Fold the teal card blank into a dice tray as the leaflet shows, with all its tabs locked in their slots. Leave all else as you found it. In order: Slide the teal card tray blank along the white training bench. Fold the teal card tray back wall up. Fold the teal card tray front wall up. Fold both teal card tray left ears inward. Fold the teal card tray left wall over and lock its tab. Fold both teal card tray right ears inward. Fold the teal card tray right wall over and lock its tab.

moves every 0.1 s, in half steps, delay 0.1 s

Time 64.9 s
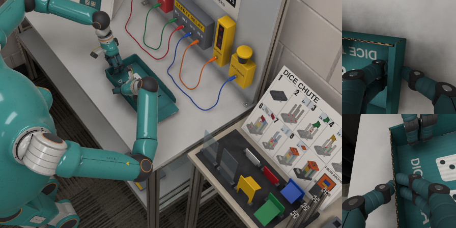C554 R463873545451570552582518554000t500491644i512502644m488507645e486849442 L455880570517596479441527576003t500511643i512491645m488490645e374814602

Lt500503500i500496500m500497500
Lm500497500
hold
Lm500498500
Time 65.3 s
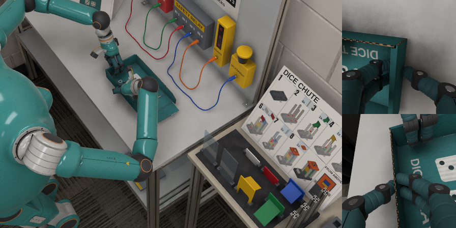C554 R463873545451570552582518554000t500492644i512503645m488507645e486849442 L456880570517596479441527576010t500514644i512488645m488487645e374814602

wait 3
L501498501
L501488501499500499500
L500458500493500495500
L500430497486500491500
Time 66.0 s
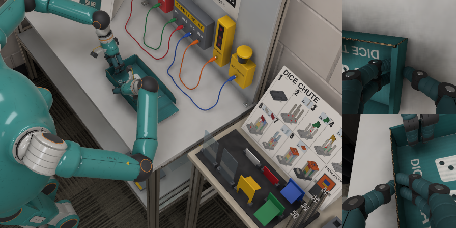C554 R463873545451569552582518554000t500492644i512503645m488507645e486849442 L456877570517596477441529576011t500514644i512487645m488486645e373813603

L502432496480500483500t500500499
L507454493474502480500t500499499
L520478495471502480500i500498500m500498500
L531496499473500479500t500503502i500496501m500497501
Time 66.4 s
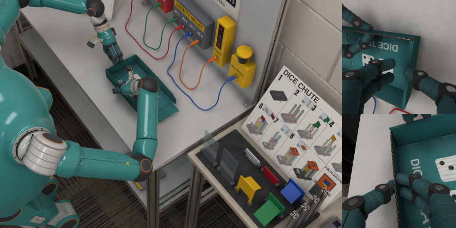C554 R463873545451570552582518554000t500492644i512503645m488507645e486849442 L457865568529588462446548570011t500514643i512487645m488486645e366813604

L525514501482500486500t500504502i500496501m500497501
L512524505492500494500t500504502i500497501
L504524504497500497500
L501524504m500499500
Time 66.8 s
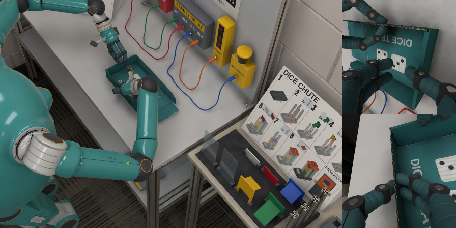C554 R463873545451570552582518554000t500492644i512503645m488507645e486849442 L462867568536580452451560563017t500517645i512483646m488483646e366818603

L498524504t500503501i500499500
L498524504t500507502
L498522504t500510504
Lt500514505
